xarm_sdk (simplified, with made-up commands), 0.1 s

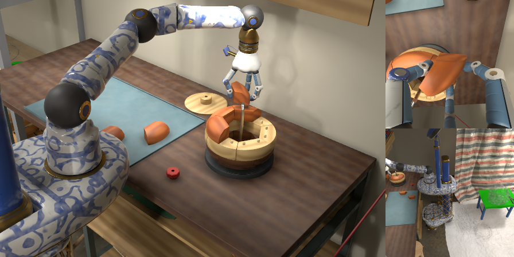R 641 -128 177, -2 0 -100, 81 -59 -1, 60, tips 0 -44 147, 31 18 145, -29 17 145. Base. Camera -484 -912 918, 63 56 -54, 67 -74 1
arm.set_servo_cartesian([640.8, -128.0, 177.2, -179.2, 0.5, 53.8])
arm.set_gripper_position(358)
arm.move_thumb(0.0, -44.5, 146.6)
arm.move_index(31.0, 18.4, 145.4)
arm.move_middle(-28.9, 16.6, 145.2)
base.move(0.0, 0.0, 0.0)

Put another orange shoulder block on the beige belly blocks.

arm.set_servo_cartesian([648.8, -187.8, 177.3, -179.6, 0.2, 58.6])
arm.set_gripper_position(265)
arm.move_thumb(0.0, -24.1, 141.7)
arm.move_index(23.5, 3.4, 141.0)
arm.move_middle(-25.6, 4.9, 142.3)
